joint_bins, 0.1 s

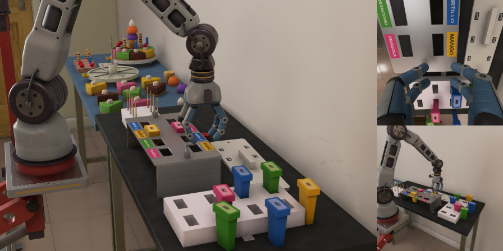R joints 26 15 120 0 44 -25, 680 -191 154, 0 0 -100, 100 -1 0, 43, tips 18 -30 146, 18 29 147, -18 29 147, -18 -29 147. Torso joints 413. Camera 222 -1509 698, 28 89 -35, 95 -31 -1

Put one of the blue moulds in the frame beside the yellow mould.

134 135 116 128 132 122 87 128 128 128 128 128 128 128 128 128 128 128 128 128
